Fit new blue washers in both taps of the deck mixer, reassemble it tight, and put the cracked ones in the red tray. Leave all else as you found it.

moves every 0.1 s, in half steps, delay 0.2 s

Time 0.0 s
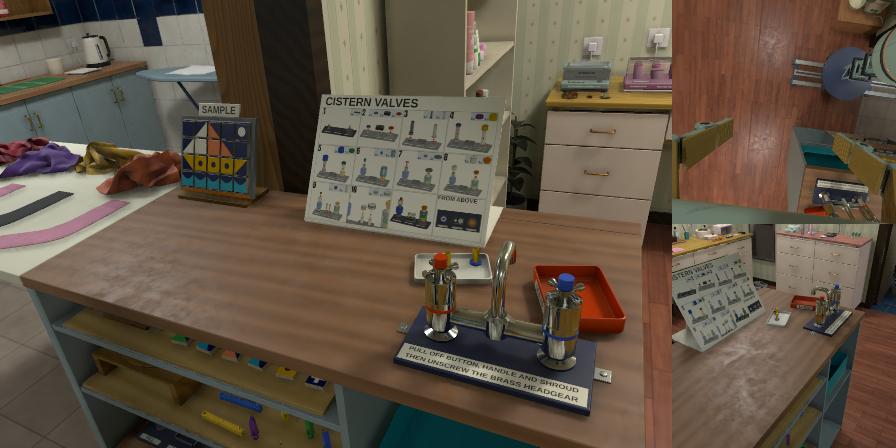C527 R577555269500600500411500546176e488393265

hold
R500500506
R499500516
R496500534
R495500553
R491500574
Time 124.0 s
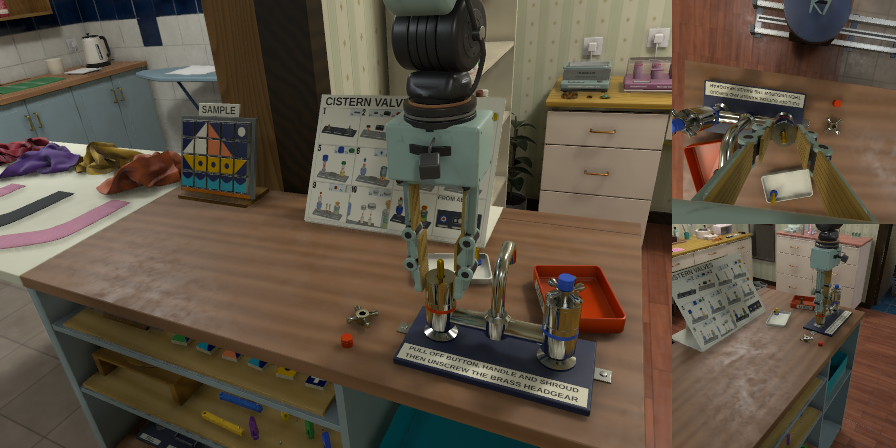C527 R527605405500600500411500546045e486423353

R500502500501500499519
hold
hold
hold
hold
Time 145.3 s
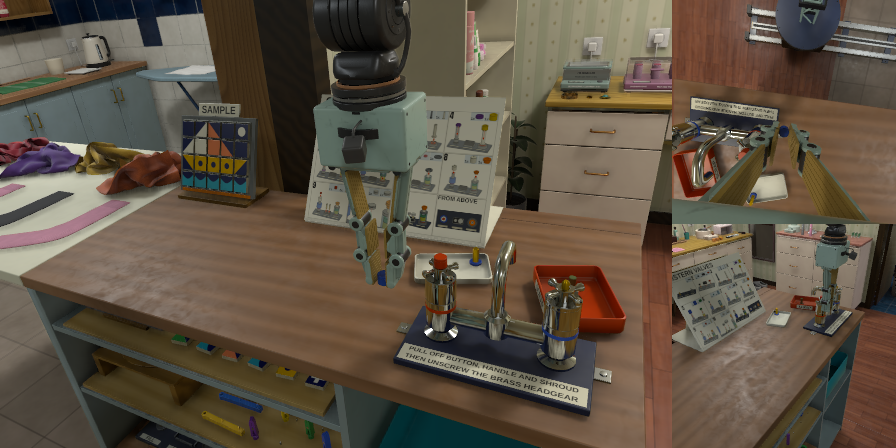C527 R502601402501600499411501546018e470414352

R450594513
R469594507
R486576503
R497554500
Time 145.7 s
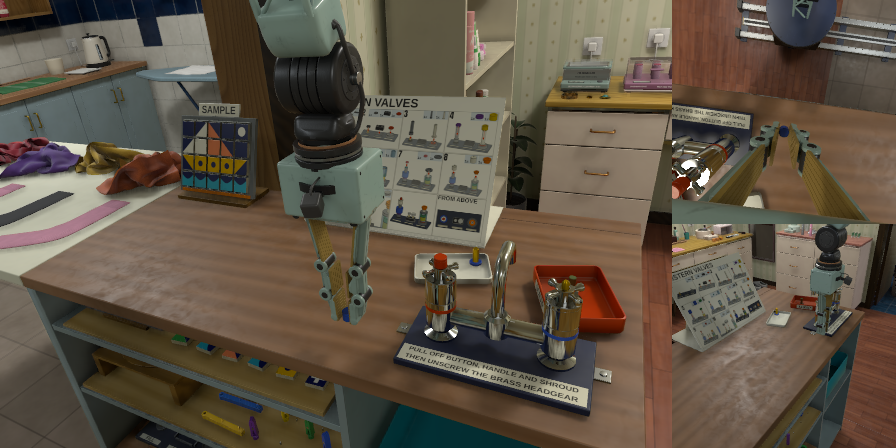C527 R491619405501600499411501546018e469425366

R501532499
R501522499
R500510500
hold
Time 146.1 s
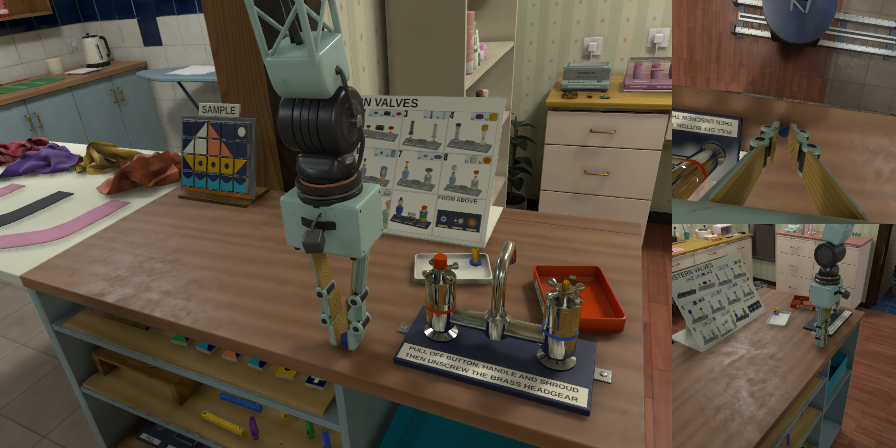C527 R490628405500600500411500546018e472432371

hold
R500504500500500500518
hold
hold
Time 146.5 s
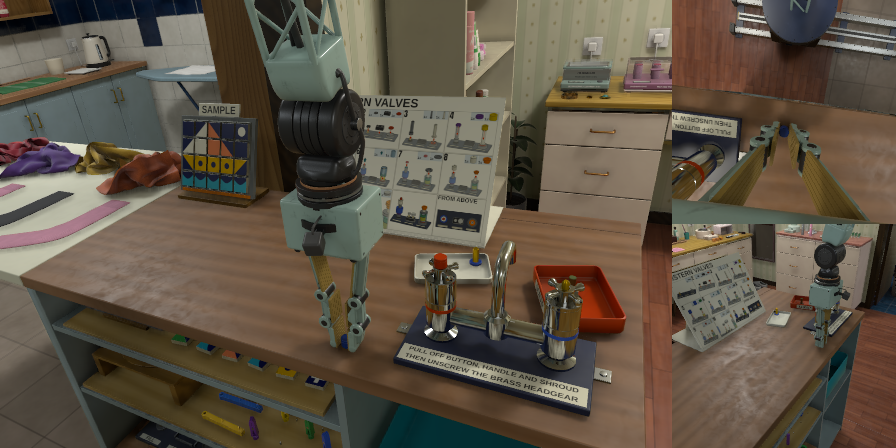C527 R490628405500600500411500546018e472432371

hold
hold
hold
R500492500
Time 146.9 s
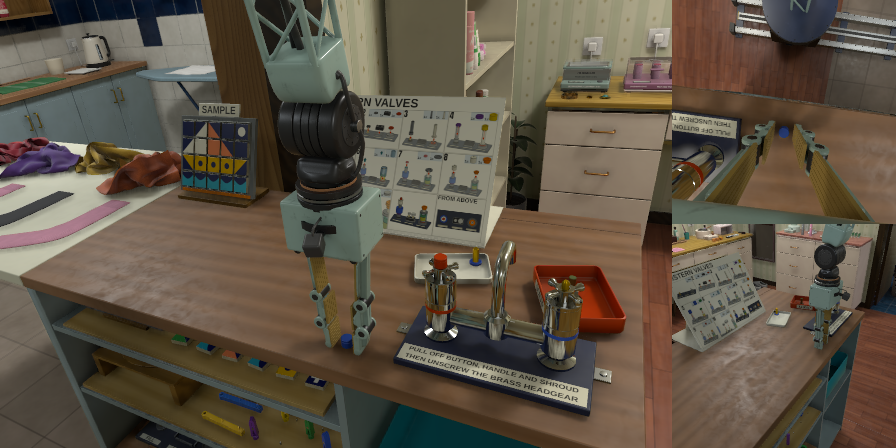C527 R490628405500600500411500546037e472432372

R500478500
R500456500500500500527
R503430500
R515412495
R534404490500500500500
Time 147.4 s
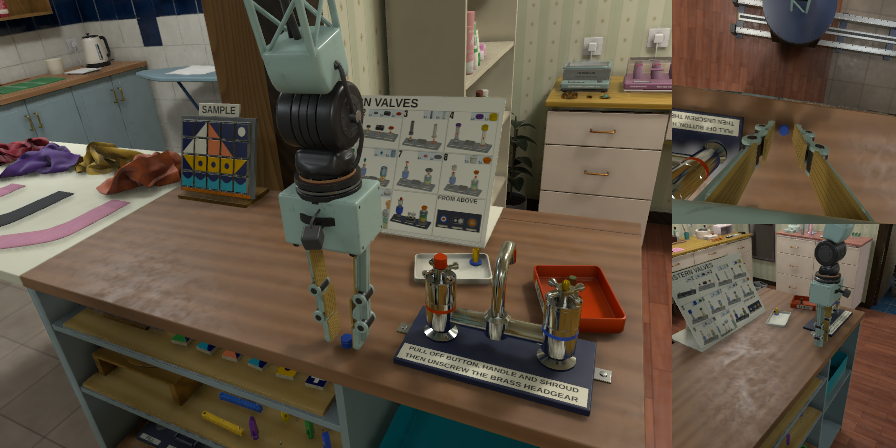C527 R490622405500600500411500546038e470425366

R555410485
R569416482
R580424482
R584426480
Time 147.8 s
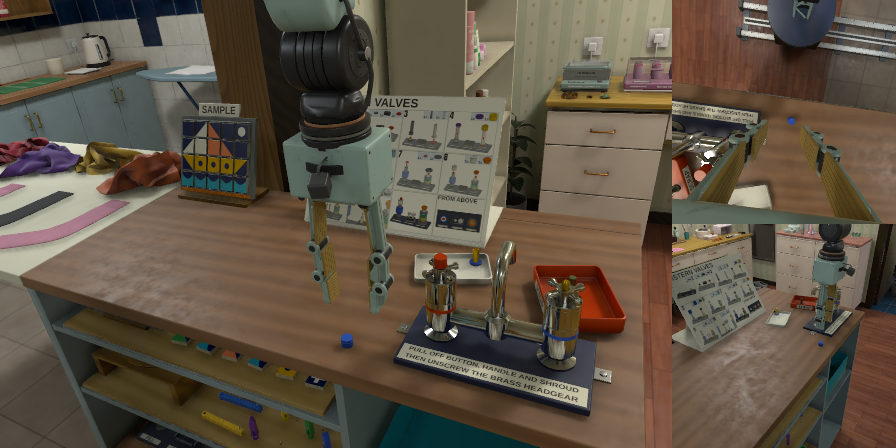C527 R498603402500600501411500546064e469413352

R590432477
R597444475
R602464475
R607482474
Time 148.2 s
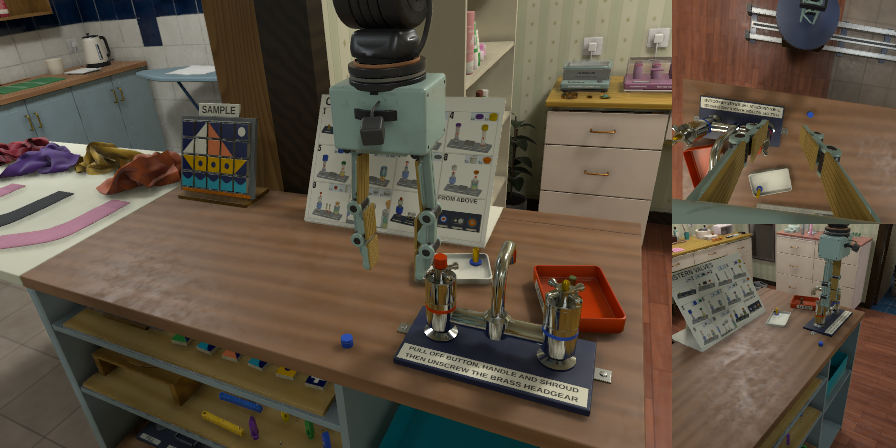C527 R516587398499600501411499546064e475408340

R611496472
R612502471
R611502472
R608502472
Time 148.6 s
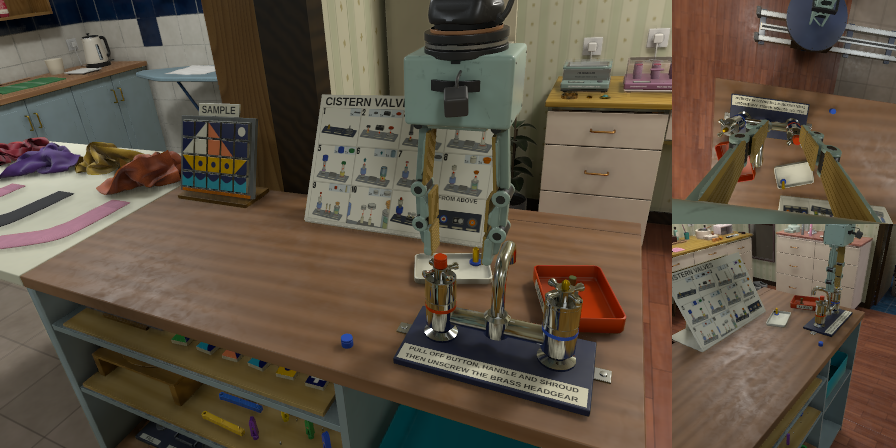C527 R538584393499600501411498546064e486411335

R600502475
R583504479
R559516487
R532532492
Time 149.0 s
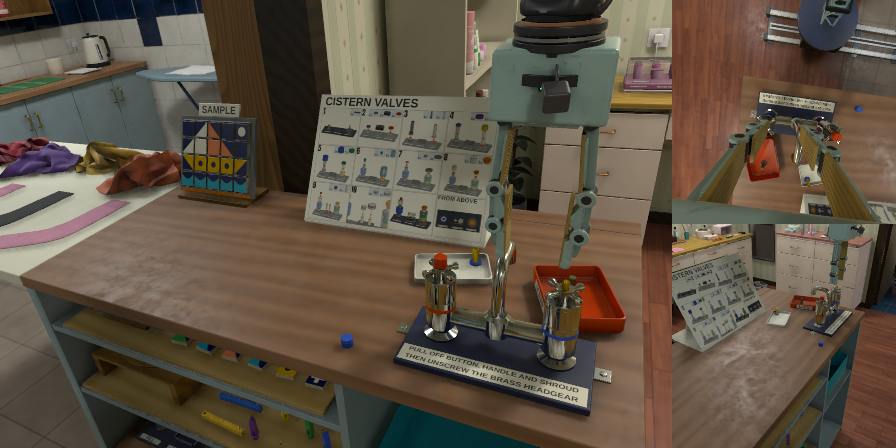C527 R559584387498600500411498546064e497417332

R511550497
R503562500
R500556500
R500540500
